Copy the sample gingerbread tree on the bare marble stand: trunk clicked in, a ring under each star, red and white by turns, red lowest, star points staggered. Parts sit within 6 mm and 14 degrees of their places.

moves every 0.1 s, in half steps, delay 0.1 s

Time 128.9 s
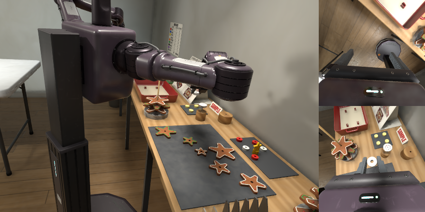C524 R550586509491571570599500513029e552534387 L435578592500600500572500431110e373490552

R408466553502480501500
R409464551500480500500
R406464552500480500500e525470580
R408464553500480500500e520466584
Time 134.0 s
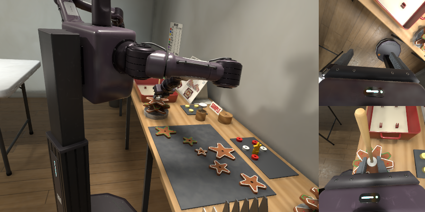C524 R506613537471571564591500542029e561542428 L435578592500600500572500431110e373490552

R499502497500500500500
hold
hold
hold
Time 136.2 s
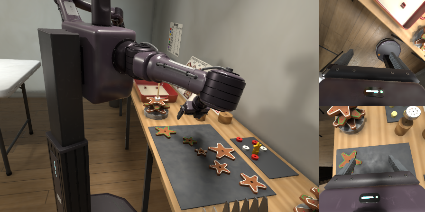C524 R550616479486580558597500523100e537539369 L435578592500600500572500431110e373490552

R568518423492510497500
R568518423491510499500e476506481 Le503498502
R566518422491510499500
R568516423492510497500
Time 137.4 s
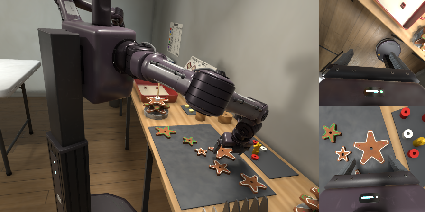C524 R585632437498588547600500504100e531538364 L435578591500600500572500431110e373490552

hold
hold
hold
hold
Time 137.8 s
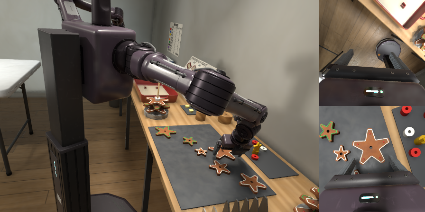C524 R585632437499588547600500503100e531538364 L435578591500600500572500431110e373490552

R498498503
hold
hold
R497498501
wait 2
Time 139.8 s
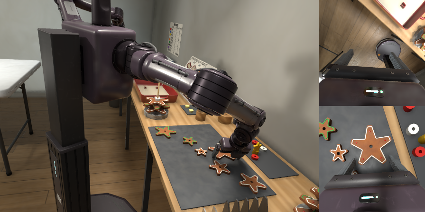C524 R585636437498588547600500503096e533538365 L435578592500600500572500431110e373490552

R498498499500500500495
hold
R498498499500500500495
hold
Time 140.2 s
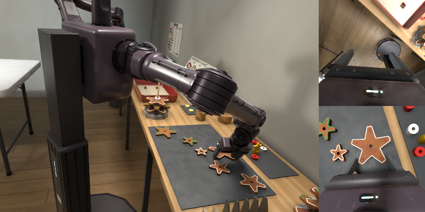C524 R585636437498588547600500503088e533538365 L435578592500600500572500431110e373490552

R498498499500500500495
R497484501e497506498
R497462501500500500495e486506493
R490440510501498498500
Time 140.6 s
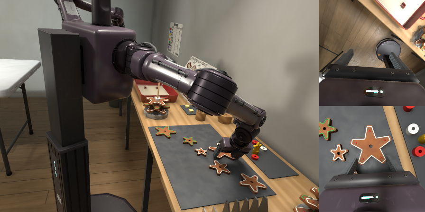C524 R585634438498588547600500503088e531539363 L435578592500600500572500431110e373490552

R477424523500494500500
R463420540500490500500
R451424556500486500500
R445428562500486500500
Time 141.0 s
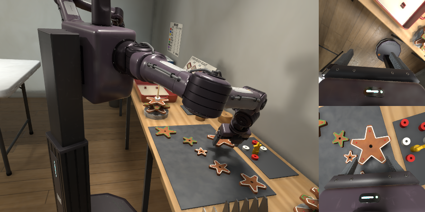C524 R580618444496588547600500508088e529539362 L435578591500600500572500431110e373490552

R445428562500486500500
R445428562502484501500
R443428562501484503500
R443428562500484500500
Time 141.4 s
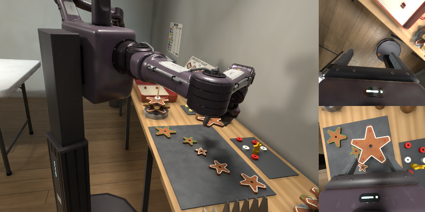C524 R568603458491588546598500520088e533538365 L435578592500600500572500431110e373490552

R444430564500484500500
R441434564502486501500
R439440567500486500500
R437446571500484500500
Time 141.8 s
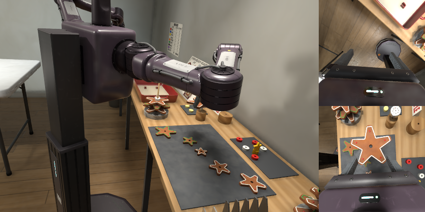C524 R556588473486588545595500530088e543536374 L435578592500600500572500431110e373490552

R435454574502484501500e547474566
R432462577502484501500e545470572
R432468577500484500500e544468581
R430474578500484500500e539470588
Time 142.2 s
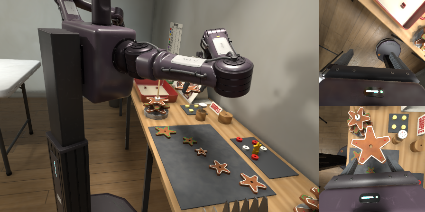C524 R542579490481588542591500542088e553530390 L435578592500600500572500431110e373490552

R428478579502486501500e531470592
R428482579502486501500
R431480579502486501500
R436482572502488501500
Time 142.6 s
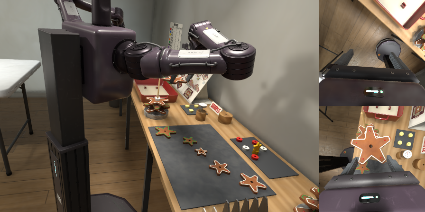C524 R527574508476589540586500552088e559523411 L435578592500600500572500431110e373490552

R443488565501490498500
R450494555501494498500
R456500547502498501500
R470508533
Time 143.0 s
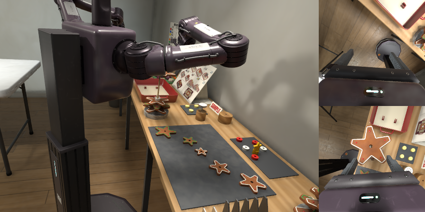C524 R515572523474589538582500557088e559520429 L435578592500600500572500431110e373490552

R484518516
R495516504
hold
hold
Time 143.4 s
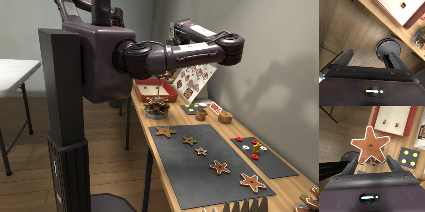C524 R512576527473588538582500557088e559521432 L435578592500600500572500431110e373490552

hold
hold
R499498497
hold
R502498494
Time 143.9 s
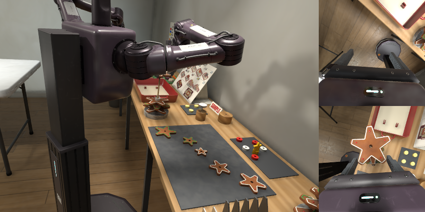C524 R512576527473588538582500557088e559521432 L435578592500600500572500431110e373490552

hold
hold
hold
hold
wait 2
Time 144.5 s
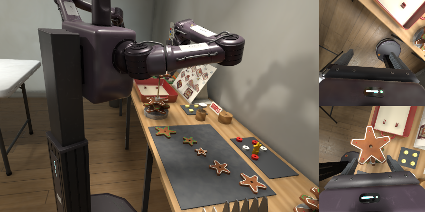C524 R513575527473588538582500557088e559521431 L435578592500600500572500431110e373490552

R499502497
R499504497e500496500
R499506497
R499506497
hold
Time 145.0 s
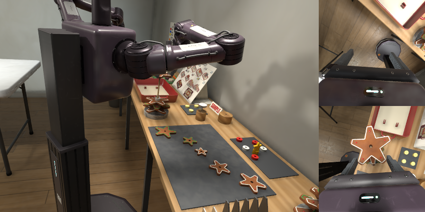C524 R512577527473588538582500557088e559521431 L435578592500600500572500431110e373490552

hold
R499500494
hold
hold
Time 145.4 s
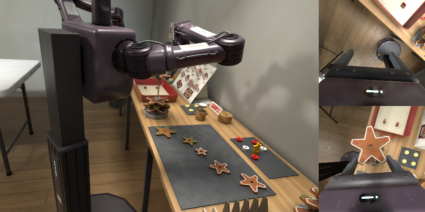C524 R512577527473588539582500557088e560521431 L435578592500600500572500431110e373490552

R499498497
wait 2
R501504498
R501512498
R501524496
R501536496
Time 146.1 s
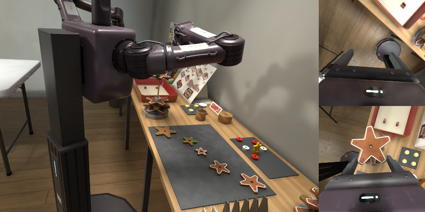C524 R512579527473588538582500557088e560523431 L435578592500600500572500431110e373490552

R499554497
R499570497
R499576497
R499576497
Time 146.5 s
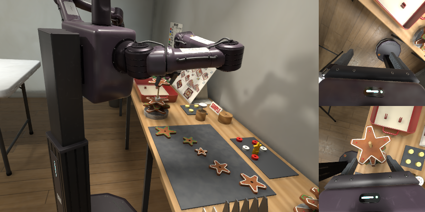C524 R512593527473588538582500557088e561530432 L435578592500600500572500431110e373490552

R501574496
R501566496
R499548497
R499530497500500500513
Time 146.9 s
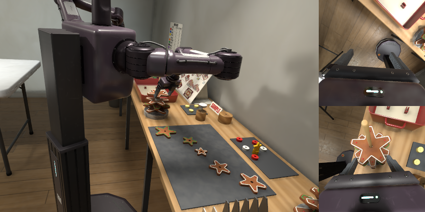C524 R513608527473588538582500557088e561537433 L435578592500600500572500431110e373490552

R501514496
hold
hold
hold
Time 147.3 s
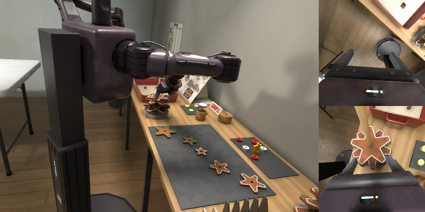C524 R513611527473588538582500557101e561538433 L435578592500600500572500431110e373490552

hold
hold
hold
R503478492e502486494
R511460484503500499460e503474478
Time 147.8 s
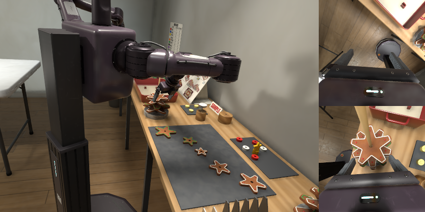C524 R513610526473588538582500557101e561537432 L435578592500600500572500431110e373490552

R534456461503504499460e503478446 Le504500505
R557464442502510501460
R573486443502520504500
R584506458505530503500
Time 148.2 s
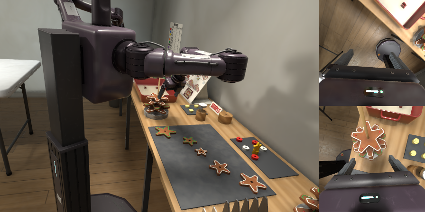C524 R524602516476587542587500550087e561534416 L435578592500600500572500431110e373491552

R587520465507534505460
R586522467508536503469
R586522467506536502500
R586520467507536500500
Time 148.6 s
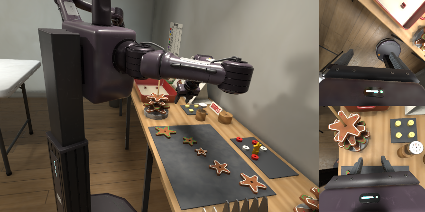C524 R543607509486585552597500525042e557538399 L435578592500600500572500431110e373490552

R586520467509536501500
R586520467509536501500
R589520466507536500500
R587520465507536500500
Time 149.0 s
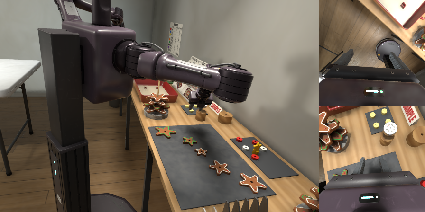C524 R562612501501581558600500498042e552540388 L435578592500600500572500431110e373490552

R587520465508536498500
R587518465508536498500
R588518464507536497500
R585520464507536497500
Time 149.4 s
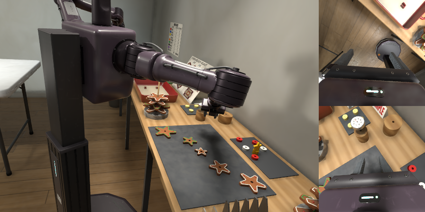C524 R582617493518578560596500471042e549541382 L435578592500600500572500431110e373490552

R585520464508536496500
R587520462508536496500
R587518462508536496500
R585520464506534495500e509500511
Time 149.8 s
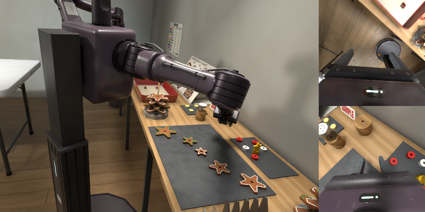C524 R601621485536574557584500446042e548542381 L435578592500600500572500431110e373490552

R580524465505532496500
R572528469505530496500
R544538479502520497500
R520538489
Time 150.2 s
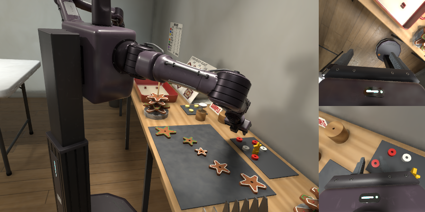C524 R616628479549571550571500430042e550543384 L435578592500600500572500431110e373490552

R503524495501502498500
hold
hold
hold
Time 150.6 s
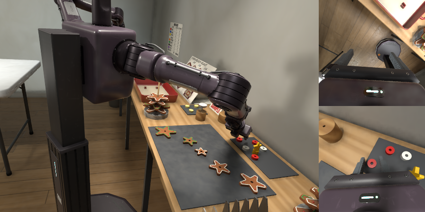C524 R617632478550570550571500429042e550544385 L435578592500600500572500431110e373490552

hold
hold
R497498501
R496498502
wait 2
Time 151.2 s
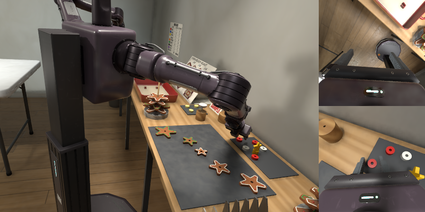C524 R617632478550570550571500429042e550544385 L435578592500600500572500431110e373491552

hold
R497506498
R495512497
R497516498
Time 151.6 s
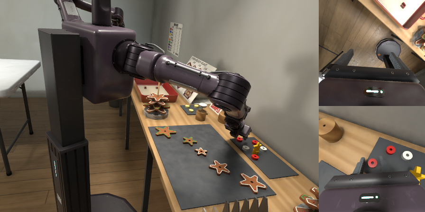C524 R616633478550571550571500429042e551544385 L435578592500600500572500431110e373491552

R498514499
R498510499
hold
hold
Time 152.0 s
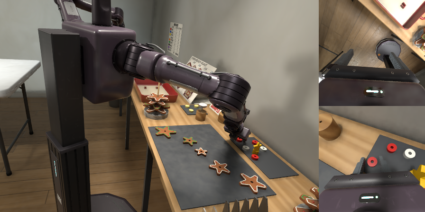C524 R616636478550571550571500429042e551545386 L435578592500600500572500431110e373490552

hold
R498496499500502500482
hold
R497498501500500500500
hold
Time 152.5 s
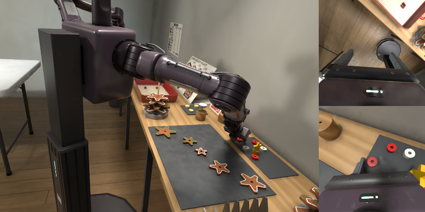C524 R616635478550571550570500429037e551545386 L435578592500600500572500431110e373490552

hold
hold
R498488499
R498468499
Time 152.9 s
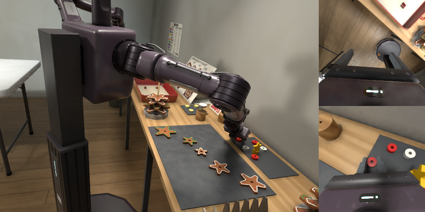C524 R616635478550571550570500429028e551545386 L435578592500600500572500431110e373491552

R488448504500496500500
R468434515500490500500
R445432528500482500500
R424444540500476500500
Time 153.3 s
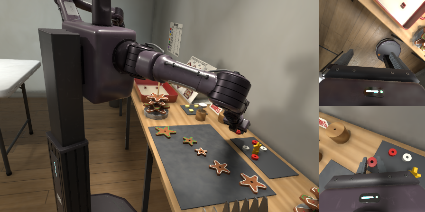C524 R610622482546571553575500434028e548542381 L435578591500600500572500431110e373490552

R412452546500472500500
R409454547500470500500
R411454545500470500500
R409454544500470500500
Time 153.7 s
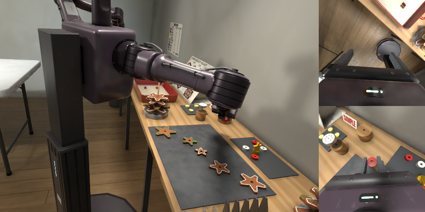C524 R591612493534571562588500452028e547540379 L435578592500600500572500431110e373490552

R409454544500470500500
R409454544500470500500
R408454546500470500500
R411454545500470500500e520490528
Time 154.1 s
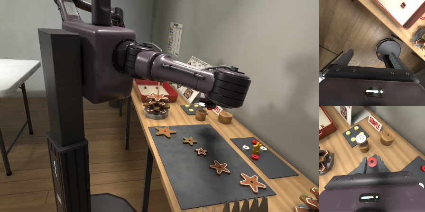C524 R571602503519571568596499473028e548540382 L435578592500600500572500431110e373490552

R409454544500470500500e523486533
R409454544502470501500
R408454541499470502500
R408454541499470502500
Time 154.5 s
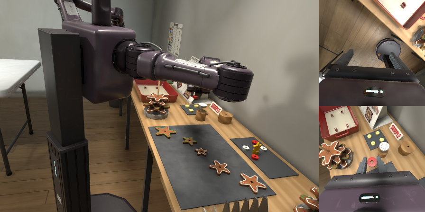C524 R551592513503571571600500496028e553537389 L435578592500600500572500431110e373490552

R410454543500470500500
R410454543500470500500
R408454541500470500500
R410454540502470501500e516472569
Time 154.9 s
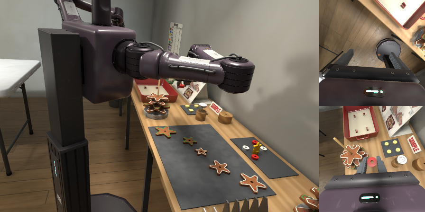C524 R532582523487571569598500518028e558534403 L435578592500600500572500431110e373490552

R410454540502470501500e513472572
R411454538500470500500e510474577
R417462535500476500500
R432478531500486500500
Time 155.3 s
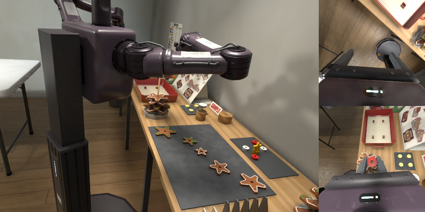C524 R513573533473571565592500539028e561528419 L435578592500600500572500431110e373491552

R451496522502492501500
R474514509
R490516500
hold
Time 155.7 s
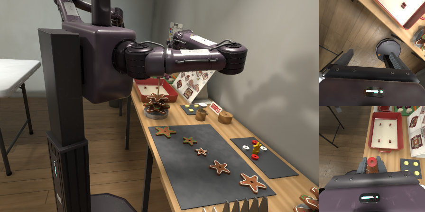C524 R506574537470571564591500542028e561528425 L435578592500600500572500431110e373491552

hold
hold
R499500497
hold
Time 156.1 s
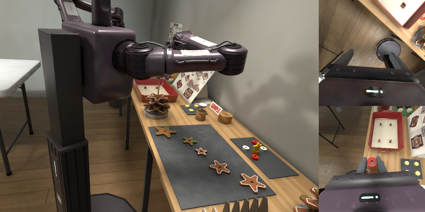C524 R506575537470571564591500542028e561528425 L435578592500600500572500431110e373491552

hold
R502500494
hold
hold
hold
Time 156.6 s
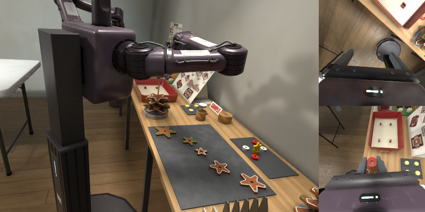C524 R506575536470571564591500542028e561528425 L435578592500600500572500431110e373491552

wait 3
R501500498
R500502500
R498506499
R499508497
R499504497
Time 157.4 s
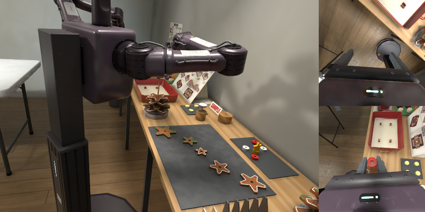C524 R506576537470571564591500542028e561529425 L435578592500600500572500431110e373491552

hold
hold
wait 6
R499504497
R499512497
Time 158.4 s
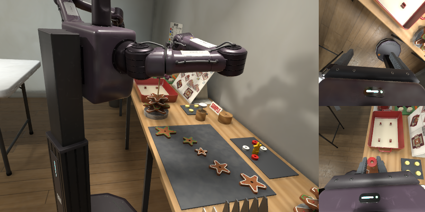C524 R506577537470571564591500542028e561529426 L435578592500600500572500431110e373491552

R499526497
R499544497
R501570496
R501590496
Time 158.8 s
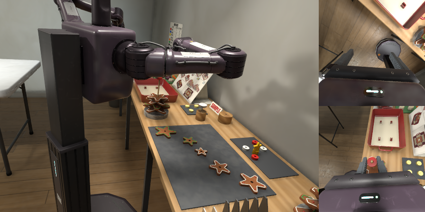C524 R506584537470571564591500542028e561534426 L435578592500600500572500431110e373491552

R499596497e498544506
R499588497e497538508
R501564496e498530503
R501538496500500500514e499520502
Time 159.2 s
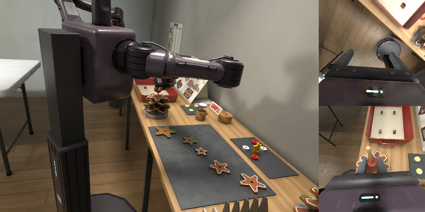C524 R506605537470571564591500542028e561543426 L435578592500600500572500431110e373490552

R499516497e499506504
hold
hold
hold
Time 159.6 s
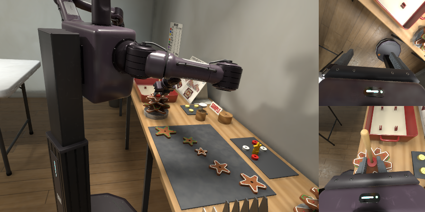C524 R506608537470571564591500542041e561544427 L435578592500600500572500431110e373490552

hold
hold
hold
R506490480
R516480463501500498540
